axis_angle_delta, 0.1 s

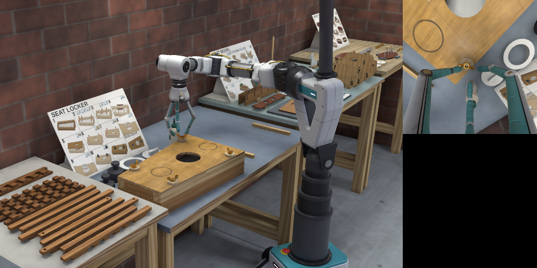R 487 -338 135, 0 0 -100, 72 -70 0, 46, tips 0 -29 200, 25 15 200, -26 15 200. Base. Camera 1268 1604 971, -38 -84 -37, -91 41 1

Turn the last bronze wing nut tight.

position: -0.6 0.9 -0.2; rotation: 0.00 0.00 -1.00 30.8; gripper: 4.6; thumb: 0.0 0.0 0.0; index: 0.0 0.0 0.0; middle: 0.1 -0.1 0.0
base: 0.0 0.0 0.0
